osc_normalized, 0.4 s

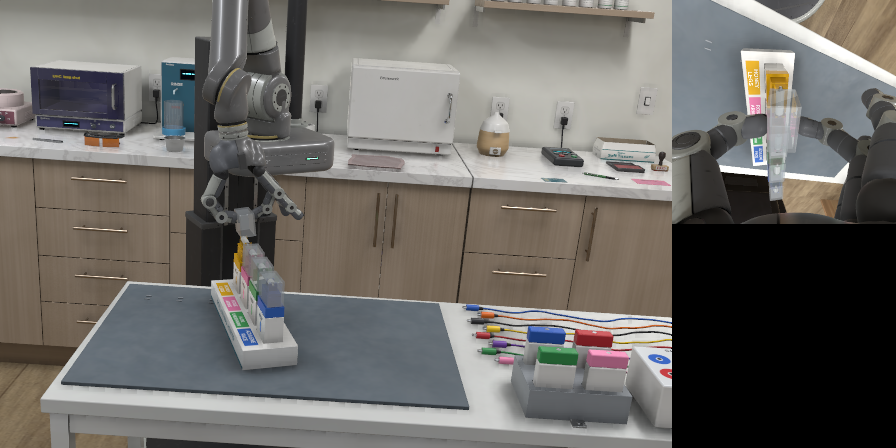R 378 -189 207, 9 14 -99, 23 96 15, 27, tips 0 -28 158, 30 95 176, 0 23 160, -30 107 171. Base. Camera 1775 -869 697, -80 52 -30, 53 85 6

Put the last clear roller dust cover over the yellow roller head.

[-0.003, 0.004, -0.041, 0.001, 0.000, 0.004, 0.84, 0.000, 0.000, 0.000, 0.000, 0.000, 0.000, 0.000, 0.000, 0.000, 0.000, 0.000, 0.000, 0.000, 0.000, 0.000]
